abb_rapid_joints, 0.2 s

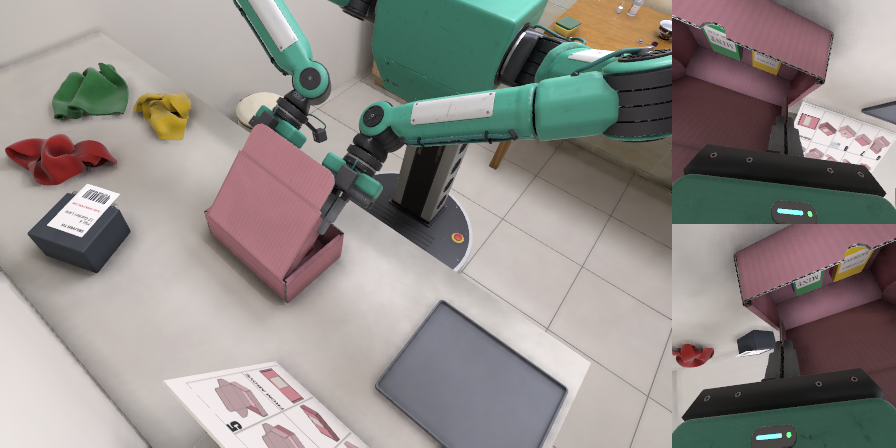R joints 123 23 -126 119 -130 70 123, 633 -97 129, 80 -9 -59, 19 97 12, 2. L joints 122 26 -126 118 -133 64 118, 643 95 129, 80 -1 -60, -8 99 -12, 2. Torso joints 529. Base. Camera 1008 375 737, -51 -34 -79, -63 78 6
T_ROB_R: MoveAbsJ [122.5,23.2,-125.6,118.6,-130.1,69.8,123.2], vmax, fine, tool0;
T_ROB_R: g_MoveTo 2.0;
T_ROB_L: MoveAbsJ [122.1,25.8,-125.8,118.2,-132.8,63.7,117.7], vmax, fine, tool0;
T_ROB_L: g_MoveTo 1.8;
Set_torso [528.6];
Set_base [0.0,0.0,0.0];

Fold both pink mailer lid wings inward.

T_ROB_R: MoveAbsJ [122.4,23.3,-125.5,118.4,-129.6,68.8,122.0], vmax, fine, tool0;
T_ROB_R: g_MoveTo 29.8;
T_ROB_L: MoveAbsJ [122.2,25.3,-125.9,117.5,-131.5,63.2,116.3], vmax, fine, tool0;
T_ROB_L: g_MoveTo 0.0;
